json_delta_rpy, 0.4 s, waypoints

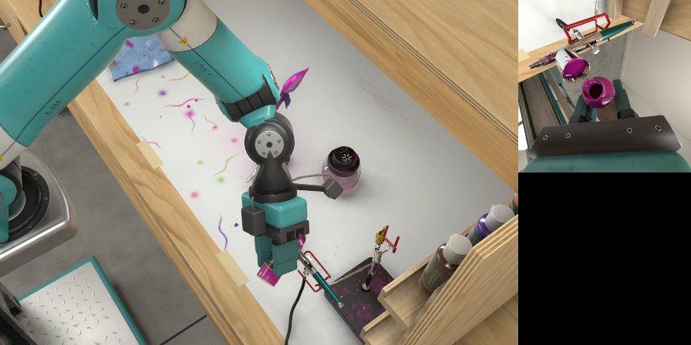R 526 -383 217, -31 -57 -76, 13 -82 56, 28. Camera 285 -664 1009, 33 45 -83, 82 -57 1

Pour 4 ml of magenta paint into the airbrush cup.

{"arm": {"position": {"x": -0.6, "y": -0.4, "z": -1.3}, "rotation": {"roll": 1.5, "pitch": -5.3, "yaw": 0.0}, "grip": 0.28}}
